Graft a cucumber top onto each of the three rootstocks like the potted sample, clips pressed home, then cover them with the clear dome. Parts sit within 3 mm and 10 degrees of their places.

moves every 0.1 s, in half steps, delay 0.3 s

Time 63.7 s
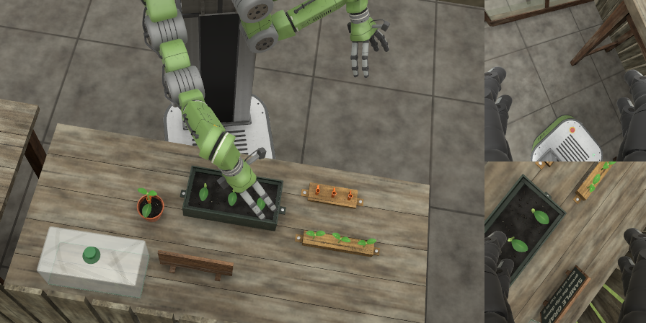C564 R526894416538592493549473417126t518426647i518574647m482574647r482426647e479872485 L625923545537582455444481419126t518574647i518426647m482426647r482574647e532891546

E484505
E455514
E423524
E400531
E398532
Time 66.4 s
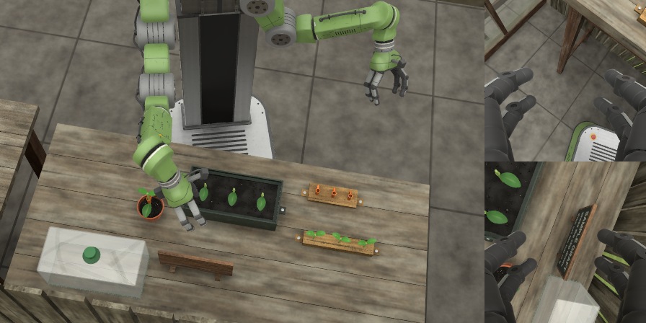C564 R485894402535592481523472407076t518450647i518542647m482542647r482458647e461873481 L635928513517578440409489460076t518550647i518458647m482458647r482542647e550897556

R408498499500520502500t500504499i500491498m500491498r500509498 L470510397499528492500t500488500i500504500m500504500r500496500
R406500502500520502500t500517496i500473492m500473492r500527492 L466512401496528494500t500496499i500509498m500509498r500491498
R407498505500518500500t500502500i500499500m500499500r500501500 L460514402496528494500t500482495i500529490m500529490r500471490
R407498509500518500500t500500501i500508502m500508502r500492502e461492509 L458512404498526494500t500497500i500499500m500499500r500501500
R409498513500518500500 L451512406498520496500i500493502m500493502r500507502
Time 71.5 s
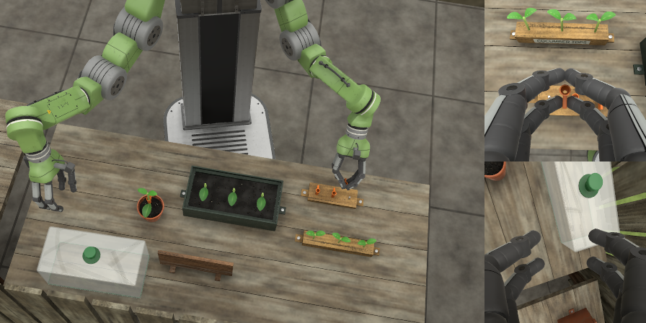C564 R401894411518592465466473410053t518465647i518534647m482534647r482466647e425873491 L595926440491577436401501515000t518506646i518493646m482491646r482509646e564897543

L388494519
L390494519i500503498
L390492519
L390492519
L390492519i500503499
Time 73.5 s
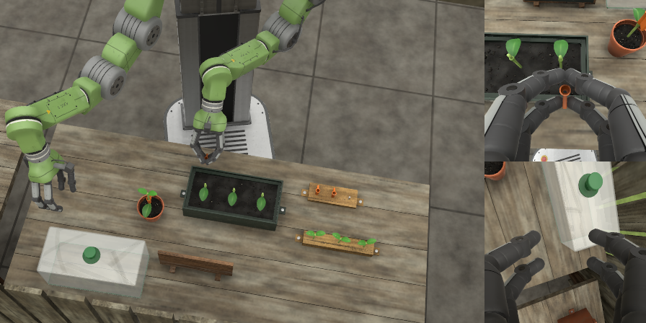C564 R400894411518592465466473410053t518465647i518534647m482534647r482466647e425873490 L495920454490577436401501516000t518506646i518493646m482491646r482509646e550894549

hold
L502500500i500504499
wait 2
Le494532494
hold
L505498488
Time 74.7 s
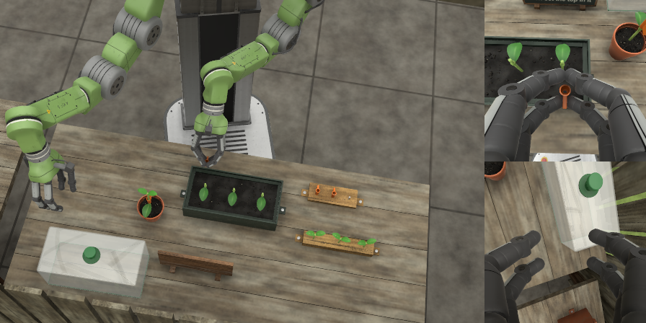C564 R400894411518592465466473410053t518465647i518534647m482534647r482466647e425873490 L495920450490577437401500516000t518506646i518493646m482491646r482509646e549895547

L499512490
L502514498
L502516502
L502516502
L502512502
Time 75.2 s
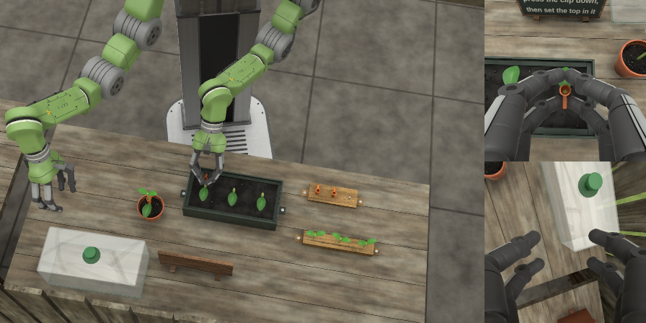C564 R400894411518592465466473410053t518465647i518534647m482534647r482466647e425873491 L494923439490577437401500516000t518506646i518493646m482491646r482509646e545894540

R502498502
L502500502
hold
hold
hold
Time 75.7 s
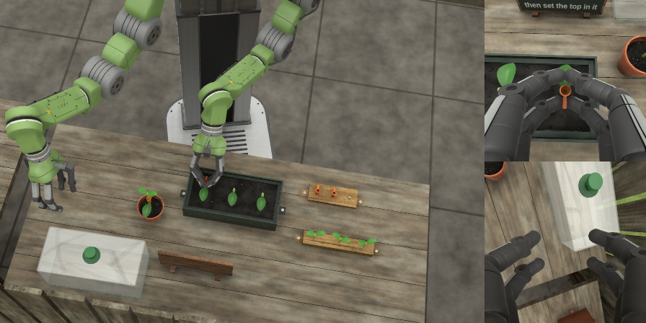C564 R400894411518592465466473410053t518465647i518534647m482534647r482466647e425873490 L495926439490577437401500516000t518506646i518493646m482491646r482509646e545895540

Lr500495498
Lt500501500i500501499m500502499r500498499
Lt500506500i500495500m500497499r500503499
Lt500509500i500492500m500493500r500507500
Lt500508500m500493500r500507500
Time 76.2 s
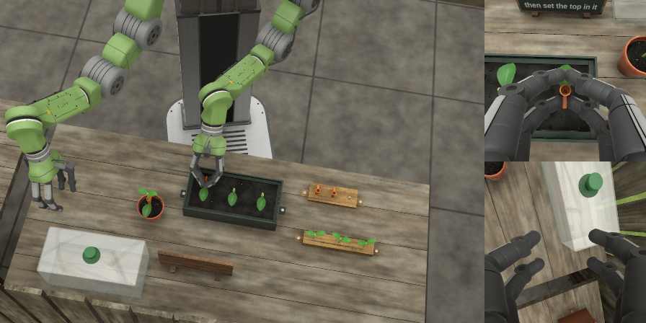C564 R400894411518592465466473410053t518465647i518534647m482534647r482466647e425873491 L495926439490577437401500516000t518506646i518493646m482491646r482509647e545895540

Li500495501
L502494502
L502474502
L504458498i500499500
L515466487
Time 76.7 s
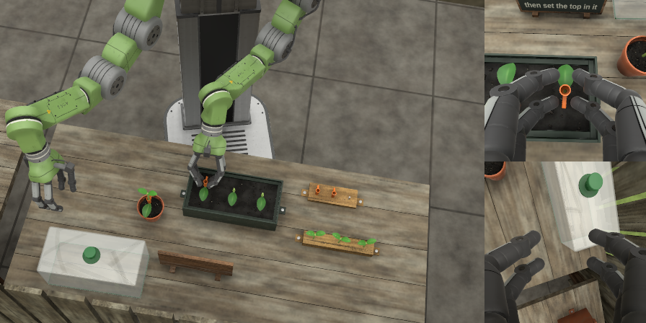C564 R400894411518592465466473410053t518465647i518534647m482534647r482466647e425873491 L495926439490577437401500516014t518515646i518485646m482484646r482515646e545895540

L526486478
L521502484
L509508493
L502514500
L500518502
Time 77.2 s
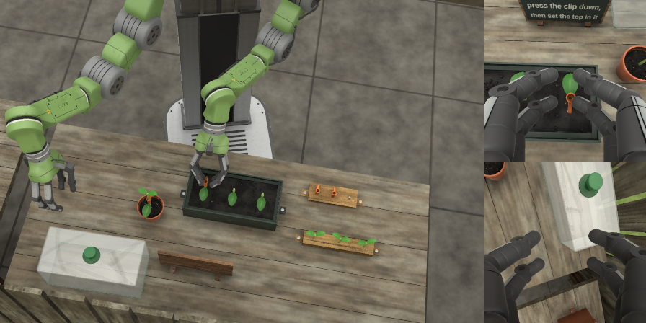C564 R400894411518592465466473410053t518465647i518534647m482534647r482466647e425873491 L497920436490577437401500516015t518516646i518484647m482484646r482516646e545893538

L502522504r500500501
L504528504r500502502
L504528504
Lr500506503
Lr500507504
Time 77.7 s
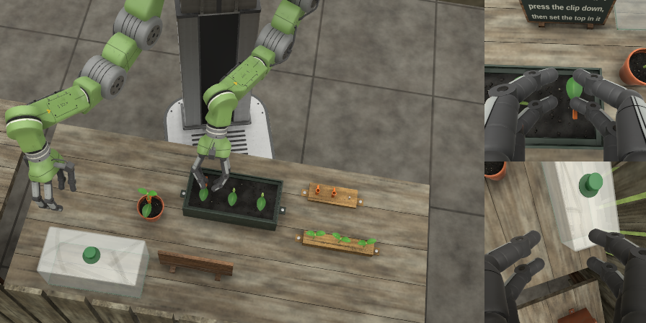C564 R400894411518592465466473410053t518465647i518534647m482534647r482466647e425873491 L498922435489576436401499516015t518516646i518484647m482484646r482513645e545894538

L506522504r500509505
L508504505r500510505
L506488506r500511505
L491488517r500510504
L478494528r500507503
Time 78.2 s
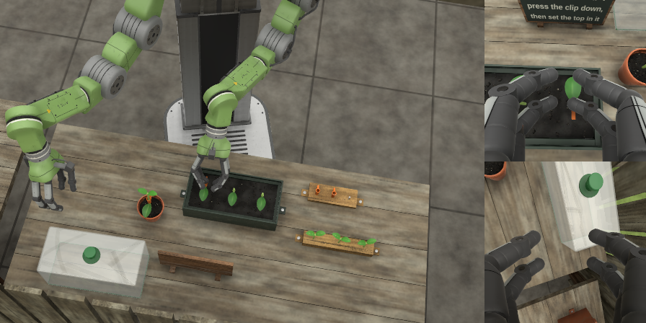C564 R400894411518592465466473410053t518465647i518534647m482534647r482466647e425873490 L497922435489576436401499516015t518516646i518484647m482484646r482511644e545894538

L482512525r500502500
L495526514r500499499
L502530506r500496498
L502526502r500496498
L502516500r500497499
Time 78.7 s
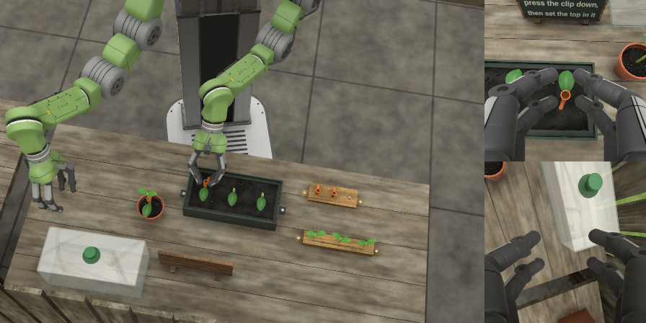C564 R400894411518592465466473410053t518465647i518534647m482534647r482466647e425873490 L495922438490577437401500516015t518516646i518484647m482483646r482521649e544894539

hold
hold
hold
hold
hold
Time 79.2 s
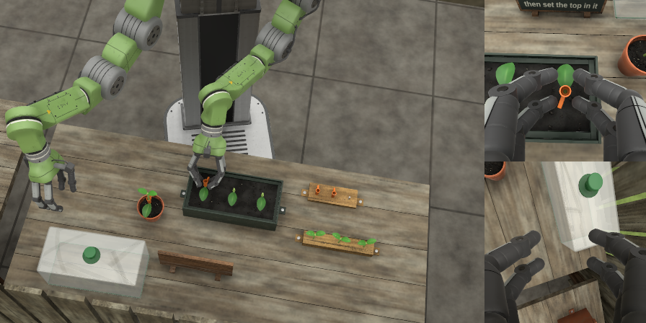C564 R400894411518592465466473410053t518465647i518534647m482534647r482466647e425873490 L495927439490577437401500516015t518516646i518484647m482483646r482516647e545895540

Lt500496500i500505500m500504500r500495500
hold
Li500505500m500504500r500495500
Lt500496500i500505500m500505500r500495500
Lt500496500i500505500r500495500
Li500505500m500505500r500495500
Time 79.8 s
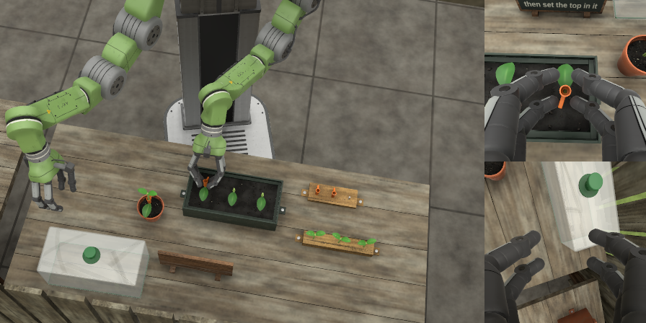C564 R400894411518592465466473410053t518465647i518534647m482534647r482466647e425873491 L494927439490577437401500516010t518513646i518487647m482486646r482513647e545895540

Lt500496501i500505500m500505500r500495500
Lt500496501m500500499r500500499
L502496502t500500499i500502499m500503499r500496499
L502492502t500500499i500503498r500496498
L502490502m500504499
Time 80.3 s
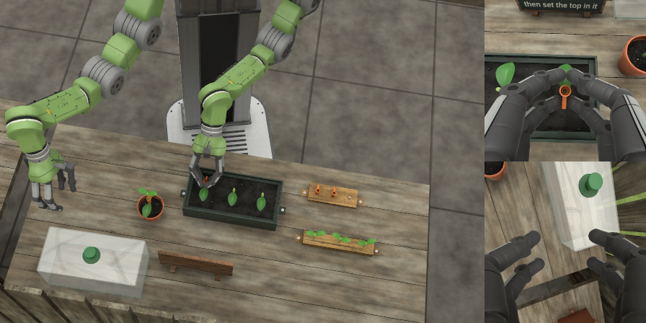C564 R400894411518592465466473410053t518465647i518534647m482534647r482466647e425873491 L494927439490577437401500516000t518508646i518493647m482490647r482508648e545895540

hold
hold
hold
L502504502
L502506502
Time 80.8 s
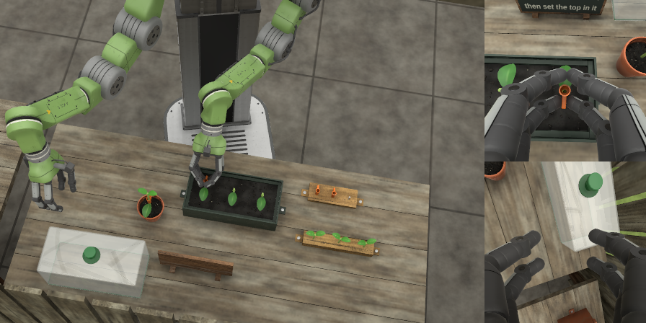C564 R400894411518592465466473410053t518465647i518534647m482534647r482466647e425873491 L494926439490577437401500516000t518508647i518494646m482490647r482508647e545895540

L502504502
hold
L502500502
hold
hold
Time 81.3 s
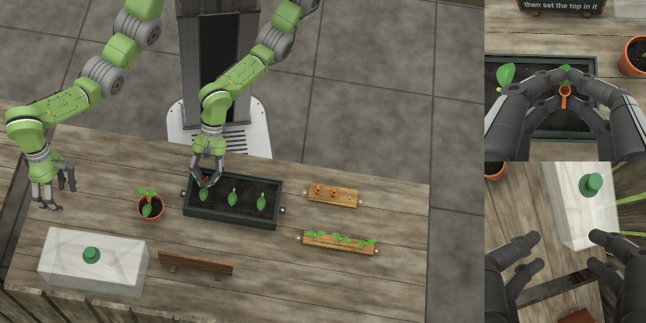C564 R400894411518592465466473410053t518465647i518534647m482534647r482466647e425873491 L494927439490577437401500516000t518508647i518494646m482490647r482508647e545895540

Lt500501500i500499500m500501499r500499499
Lt500505500i500494500m500497499r500504499
Lt500507500i500490500m500494499r500507499
Lt500506500m500494500r500508500
Lr500505500
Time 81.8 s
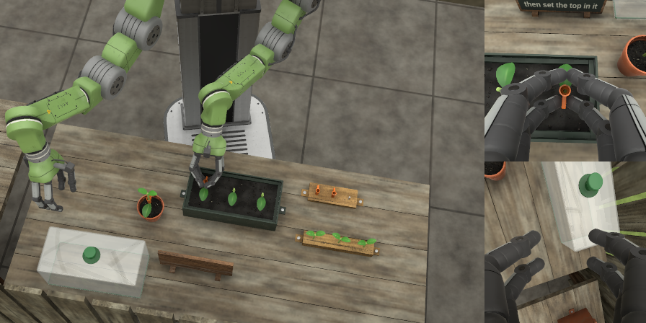C564 R400894411518592465466473410053t518465647i518534647m482534647r482466647e425873491 L494927439490577437401500516000t518508647i518494646m482490647r482508647e545895540

Lm500498500
Lt500501500
L502494502
L502472502
L504454498
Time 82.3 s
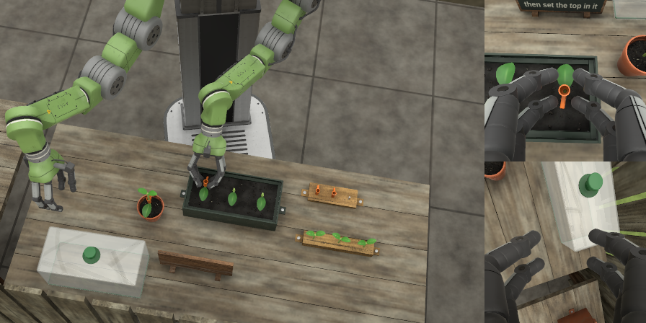C564 R400894411518592465466473410053t518465647i518534647m482534647r482466647e425873491 L494927439490577437401500516015t518515647i518484647m482484646r482516646e545895540

L517464489
L528484480
L523502484
L511508493
L504514500
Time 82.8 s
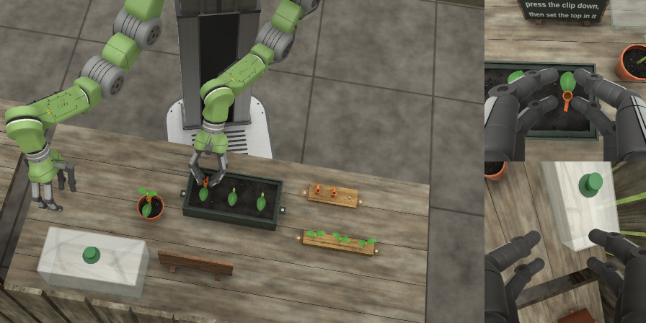C564 R400894411518592465466473410053t518465647i518534647m482534647r482466647e425873491 L496920437490577437401500516016t518516647i518484647m482484646r482516646e544893539

L502520502
L502524504r500501501
L502530504
L502530502r500504503
L504528502r500506504
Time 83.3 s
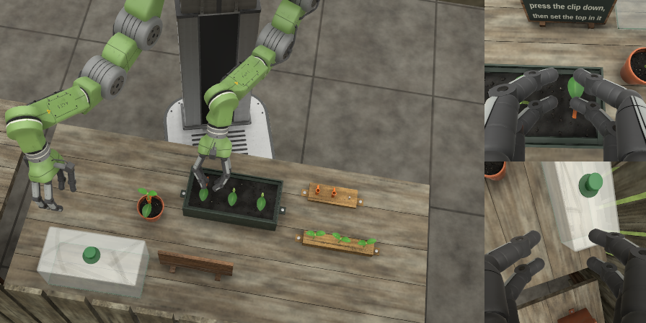C564 R400894411518592465466473410053t518465647i518534647m482534647r482466647e425873491 L498922435489576436401499516016t518516647i518484647m482484646r482513645e545894538

Lr500508505
L508524503r500510505
L508504503r500511506
L506486504r500512506
L491486515r500511505
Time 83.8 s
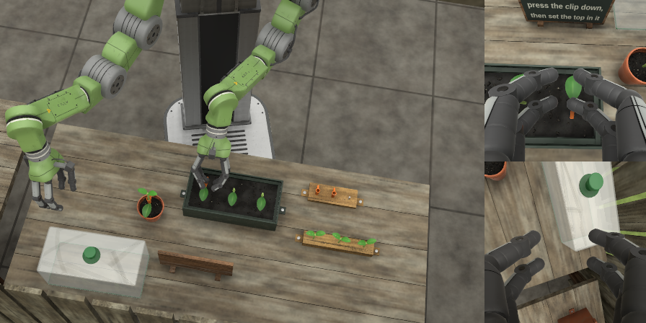C564 R400894411518592465466473410053t518465647i518534647m482534647r482466647e425873490 L497922435489576436401498516016t518516647i518484647m482484646r482510643e545894538

L476494528r500508503
L480512526r500502500
L491528515r500503500
L500530504r500496497
L502526502r500496498
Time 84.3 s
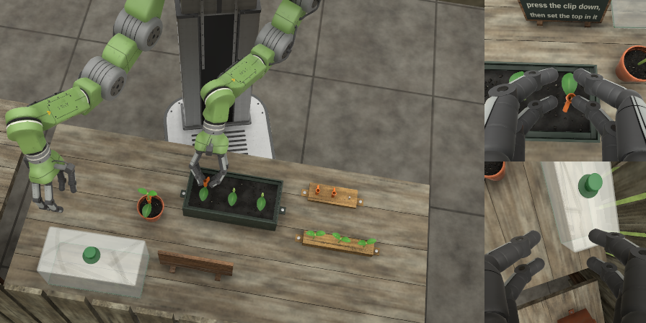C564 R401894411518592466466473410053t518465647i518534647m482534647r482466647e425873490 L495921438490577437401500516016t518516647i518484647m482484646r482520649e544893539

L502516500
L502506502
hold
Lr500499500
hold
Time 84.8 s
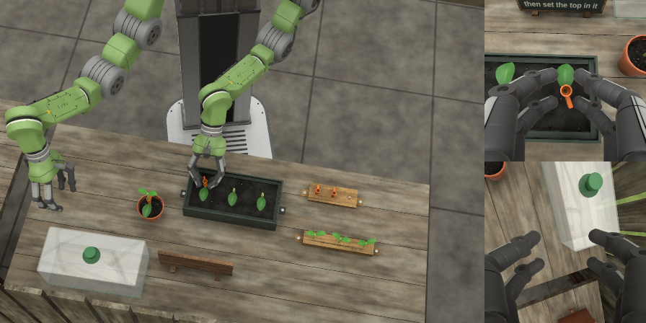C564 R400894411518592465466473410053t518465647i518534647m482534647r482466647e425873491 L494927439490577437401500516016t518516647i518484647m482484646r482517647e545895540

L502498502
Lt500495500i500505500m500504501r500494500
hold
Lt500495500i500505500m500505500r500494500
Lt500495500i500505500m500506500r500494500
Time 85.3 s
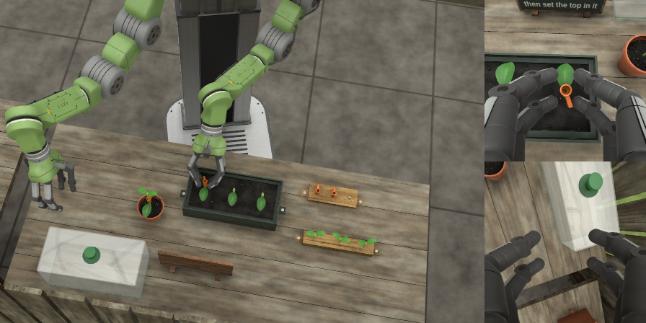C564 R400894411518592465466473410053t518465647i518534647m482534647r482466647e425873491 L494927439490577437401500516016t518516647i518484647m482484646r482516647e545895540

Lt500495500i500505500m500506500r500494500
Lt500495500i500505500m500506500r500494500
L502496502t500498500i500503500m500502499r500497499
L502492502t500499499i500501499m500504498r500496498
L502490502t500500499
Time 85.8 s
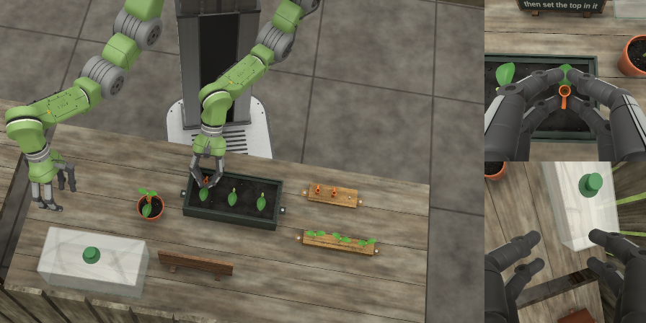C564 R400894411518592465466473410053t518465647i518534647m482534647r482466647e425873491 L495927439490577437401500516000t518507647i518492647m482490648r482508648e545895540

Lr500496498
hold
hold
L502502502
L502506502
L502506502
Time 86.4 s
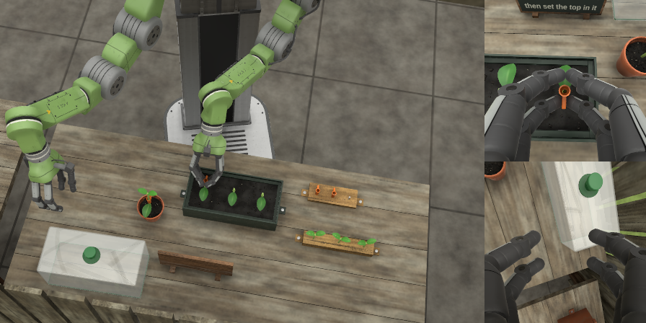C564 R400894411518592465466473410053t518465647i518534647m482534647r482466647e425873491 L494926439490577437401500516000t518507646i518492646m482490647r482508647e545895540

hold
hold
hold
Lm500503499r500497499
Lt500504500i500497500m500499499r500501499
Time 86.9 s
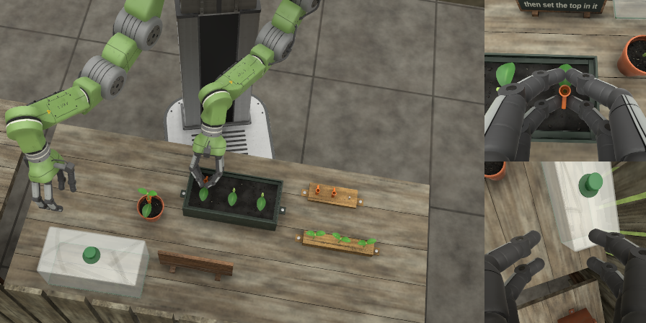C564 R400894411518592465466473410053t518465647i518534647m482534647r482466647e425873491 L494927439490577437401500516000t518507646i518492646m482490647r482508647e545895540

Lt500507500i500493500m500495499r500506499
Lt500508500i500492500m500494499r500507499
Lm500495500r500507500
Lr500504500
hold
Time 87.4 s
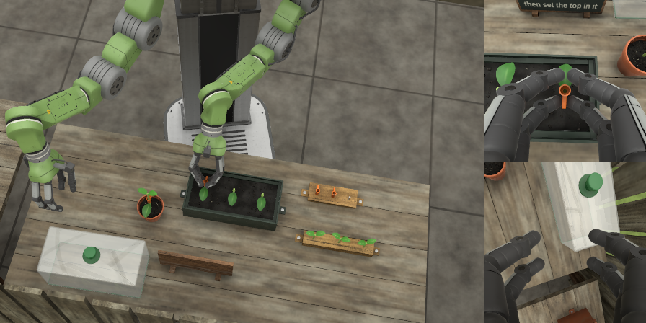C564 R400894411518592465466473410053t518465647i518534647m482534647r482466647e425873491 L494927439490577437401500516004t518510646i518490646m482489647r482510647e545895540

hold
L502484502
L502460500
L509456493
L522472482
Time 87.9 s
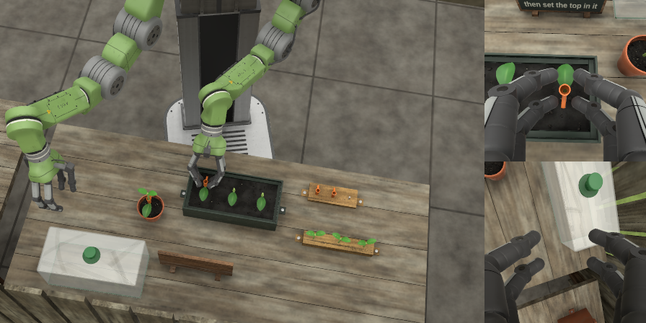C564 R400894411518592465466473410053t518465647i518534647m482534647r482466647e425873491 L495927439490577437401500516015t518516646i518484646m482484647r482516647e545895540

L524494480
L515506487
L504512496
L502518500
L502524504
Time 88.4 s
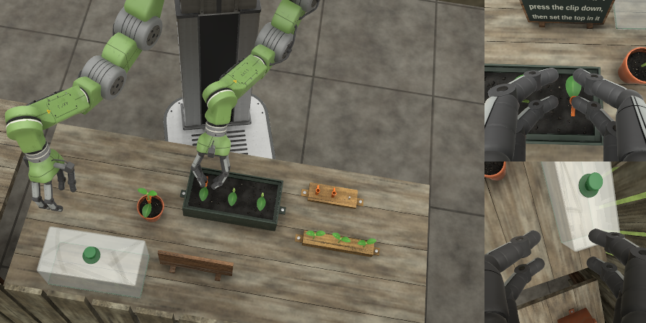C564 R400894411518592465466473410053t518465647i518534647m482534647r482466647e425873491 L498921435490577437401500516015t518516646i518484646m482484647r482516647e545893538

L502532504
L504534504
L504532504r500506504
Lr500508505
Lr500510506
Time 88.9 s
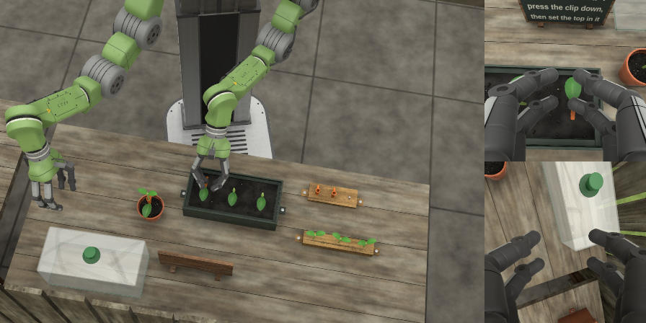C564 R400893412518592465466473410053t518465647i518534647m482534647r482466647e425873491 L497922435489576436401499516015t518516646i518484646m482484647r482511643e545894538

L508516503r500512507
L510494503r500513507
L501484510r500514507
L484486525
L479502530
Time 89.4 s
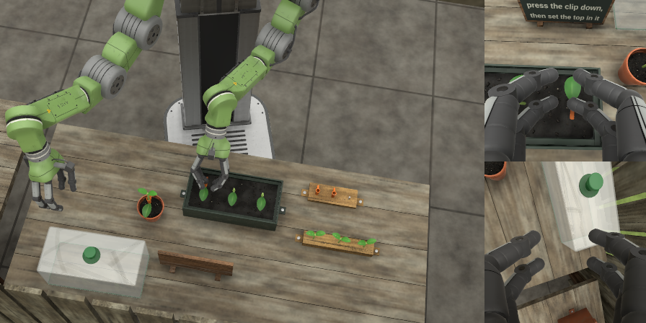C564 R400894411518592465466473410053t518465647i518534647m482534647r482466647e425873490 L497922435489576436401499516015t518516646i518484646m482484647r482511645e545893538

L488522521r500503500
L497528508r500495497
L502528502r500493496
L504522500
Lr500497499
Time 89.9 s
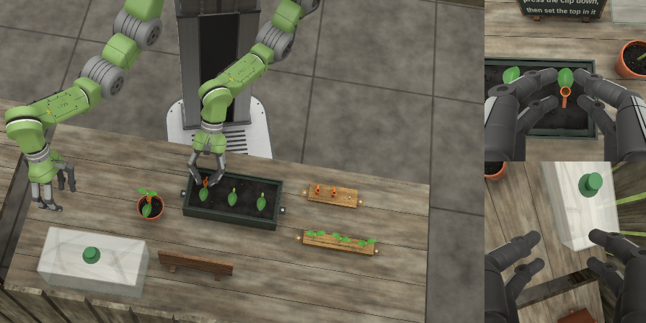C564 R400894411518592465466473410053t518465647i518534647m482534647r482466647e425873491 L494923439490577437401500516015t518516646i518484646m482484647r482523650e545894540

hold
hold
hold
hold
Lt500498500i500502500m500503500r500497500
Lt500496500i500504500m500505500r500495500
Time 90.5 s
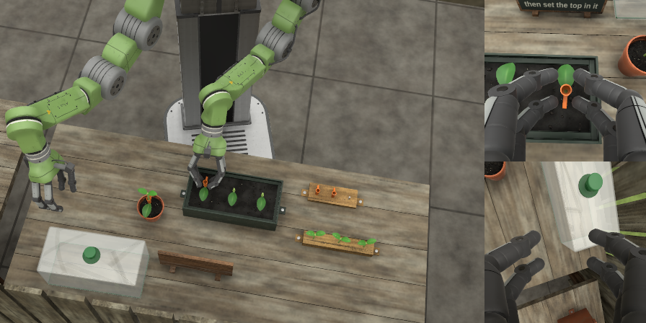C564 R400894411518592465466473410053t518465647i518534647m482534647r482466647e425873491 L495927439490577437401500516015t518516646i518484646m482484647r482516647e545895540

Lr500494500
Lt500496500i500504500m500505500r500494500
Lt500496500i500504500m500505500r500494500
Lt500496501i500504501m500505500r500494500
Lt500496500i500504500m500501499r500499499
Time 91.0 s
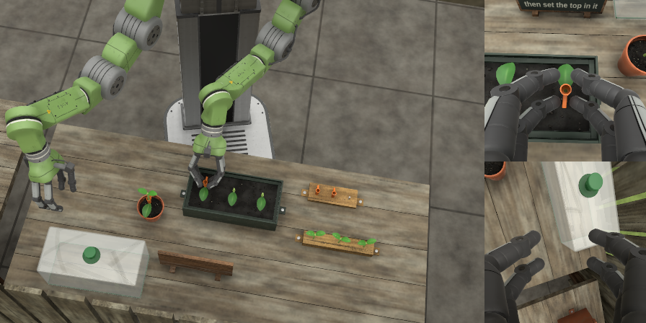C564 R400894411518592465466473410053t518465647i518534647m482534647r482466647e425873491 L495927439490577437401500516009t518513646i518487646m482488647r482512647e545895540

Lt500495500i500505500m500500499
Lt500498499i500502499m500504498r500495498
L502494502t500500499m500505499
L502490504
L502490504
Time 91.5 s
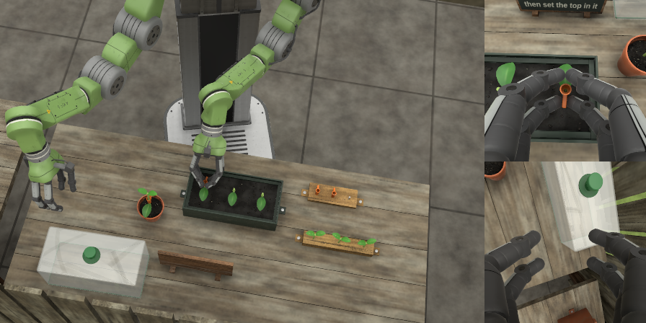C564 R400894411518592465466473410053t518465647i518534647m482534647r482466647e425873491 L495927439490577437401500516000t518507647i518492647m482490647r482509647e545895540

L502492502
hold
Lt500499500
hold
Lt500502500i500498500m500501499r500498499
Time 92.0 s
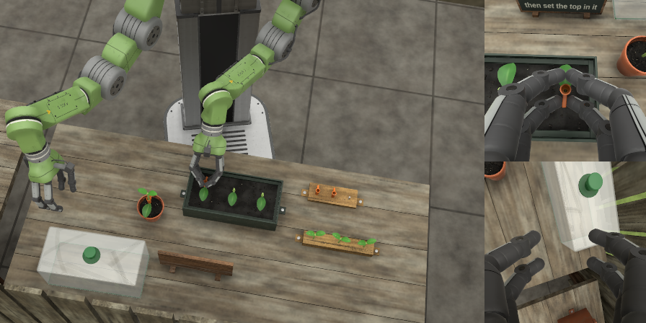C564 R400894411518592465466473410053t518465647i518534647m482534647r482466647e425873491 L495926439490577437401500516000t518507646i518493646m482490647r482508647e545894540

L502494506t500507500i500493500m500496499r500505499
L503490514t500510500i500490500m500492499r500509499
L508486525m500492499r500509499
L529482538r500506500e520508528
L555480543m500498500e533508541
L584490527e539506543
L604502506e535504539
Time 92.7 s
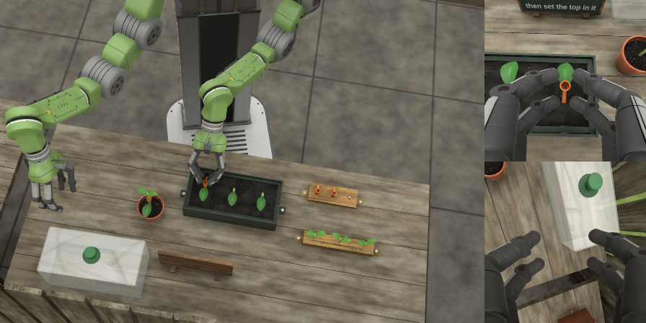C564 R400894411518592465466473410053t518465647i518534647m482534647r482466647e425873491 L495924441490577436401500516016t518516646i518484646m482485646r482515646e546894542

L613510495e527506536
L613508493e520504532
L613508493e512502529
L613508495e506502523
L613508495e501504516
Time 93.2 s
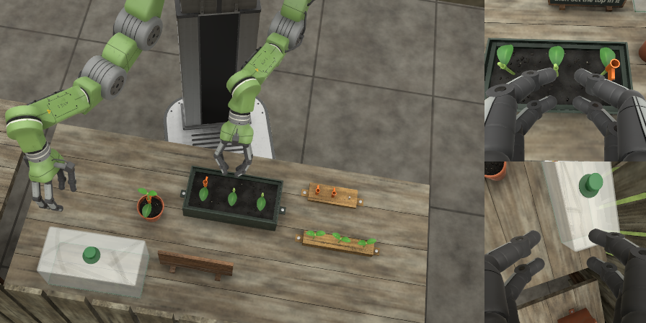C564 R401894411518592465466473410053t518465647i518534647m482534647r482466647e425873490 L516923446490577437401500516019t518517646i518482646m482482646r482517646e555896553

L613510495
L613508495
L613508493
L613508493
L613510493
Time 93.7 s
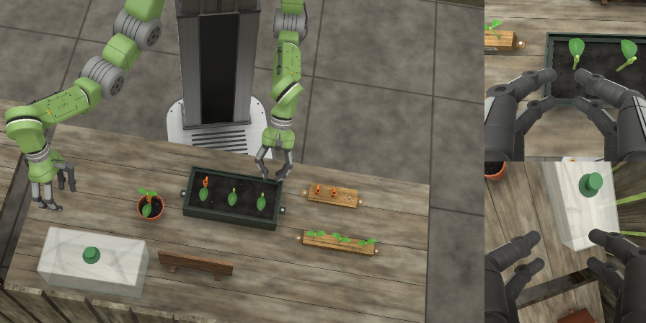C564 R400894411518592465466473410053t518465647i518534647m482534647r482466647e425873490 L546925444489577437401500516019t518517646i518482646m482482646r482517646e556897558

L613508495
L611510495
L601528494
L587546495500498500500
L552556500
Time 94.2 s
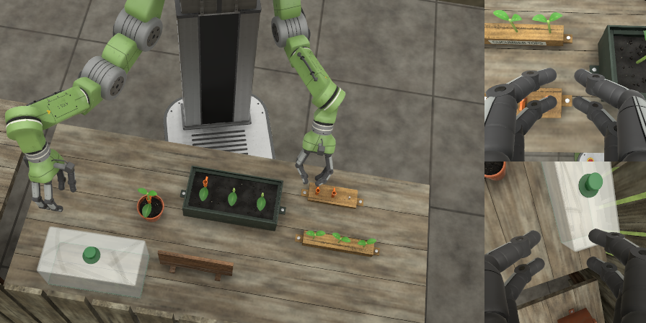C564 R400894411518592465466473410053t518465647i518534647m482534647r482466647e425873490 L575927442489577437401500516019t518517646i518482646m482482646r482517646e557897553

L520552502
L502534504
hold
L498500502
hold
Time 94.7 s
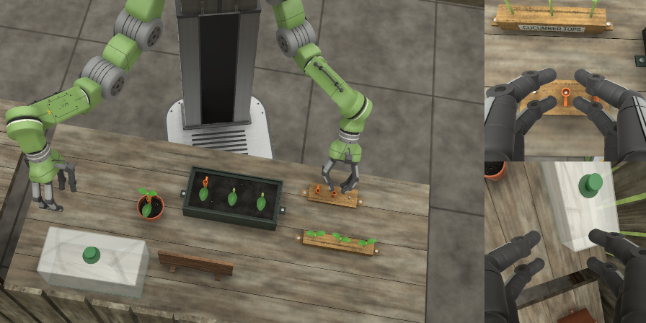C564 R401894411518592465466473410053t518465647i518534647m482534647r482466647e425873490 L593939441489577437401499516019t518517646i518482646m482482646r482517646e561899547

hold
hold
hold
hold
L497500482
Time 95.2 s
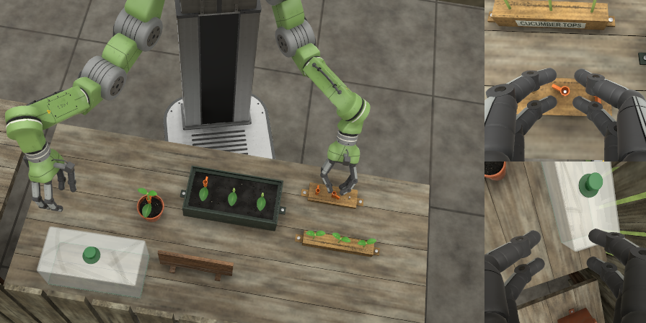C564 R400894411518592465466473410053t518465647i518534647m482534647r482466647e425873490 L593940441490577436401500515019t518517646i518482646m482482646r482517646e561899548

L493500459
L492506447
L492514449
L494524469
L499530492
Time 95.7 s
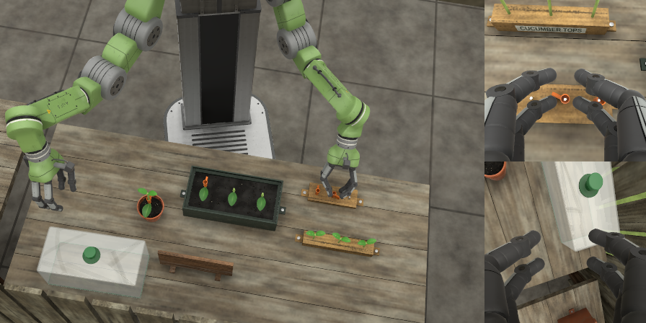C564 R400894411518592465466473410053t518465647i518534647m482534647r482466647e425873490 L592940437490577437401500515019t518517646i518482646m482482646r482517646e562899544

L503524512
L504510520
L504502522
L504502524
L506500523
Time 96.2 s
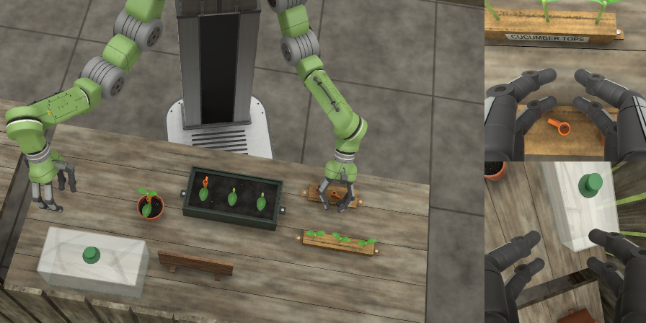C564 R401894411518592465466473410053t518465647i518534647m482534647r482466647e425873490 L591947430490577437401500515019t518517646i518482646m482482646r482517646e564899540

L506500523
L504498522
L504498524
L504500522
L503500518
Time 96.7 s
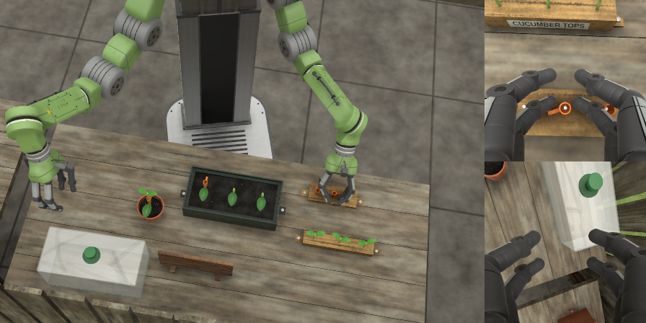C564 R400894411518592465466473410053t518465647i518534647m482534647r482466647e425873490 L592947436490577436401500515019t518517646i518482646m482482646r482517646e562900544

L503500510
hold
hold
hold
Lt500498500i500502500m500502500r500498500
